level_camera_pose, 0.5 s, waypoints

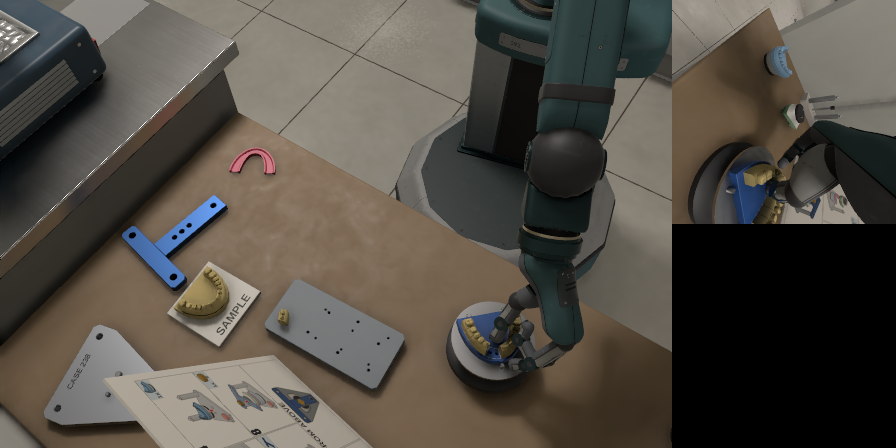R 141 723 256, -52 84 -17, 45 10 -89, 11, tips 15 28 124, 15 66 126, 6 43 73. Camera 797, -8 85 52, 100 9 0
R535681314448584483545510411011t500500500i500500500m500500500

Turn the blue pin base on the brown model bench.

R535675314449585484542508410011i499501500m500501502
